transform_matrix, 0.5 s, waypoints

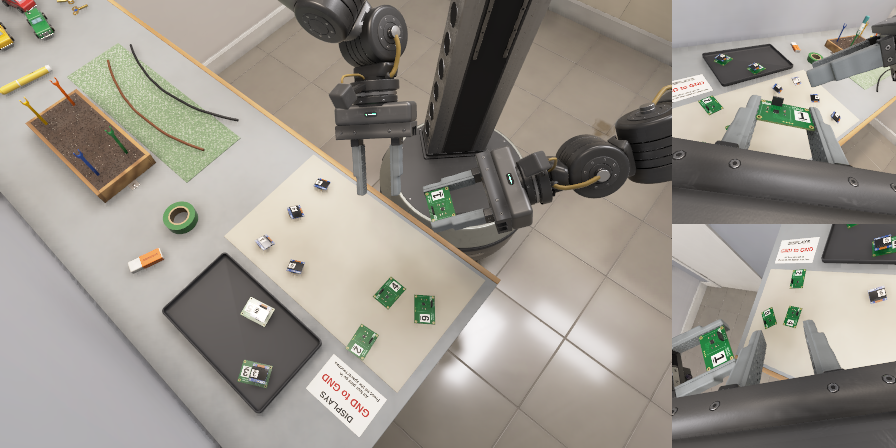R 507 -369 1002, 75 0 -67, -24 -93 -27, 42. L 544 -287 993, 5 -94 -34, -100 -5 0, 49. Camera 845 -427 1556, -45 -1 -89, 5 100 -4
right matrix: 0.619 -0.243 0.747 0.507 -0.365 -0.931 -0.001 -0.369 0.696 -0.272 -0.665 1.002; gripper: 0.042
left matrix: 0.017 -0.999 0.051 0.544 -0.338 -0.054 -0.939 -0.287 0.941 -0.001 -0.339 0.993; gripper: 0.049

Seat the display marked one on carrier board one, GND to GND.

right matrix: 0.457 -0.722 0.519 0.496 -0.517 -0.690 -0.506 -0.521 0.724 -0.037 -0.689 0.893
left matrix: 0.018 -0.999 0.051 0.544 -0.338 -0.054 -0.940 -0.287 0.941 -0.001 -0.339 0.993; gripper: 0.040
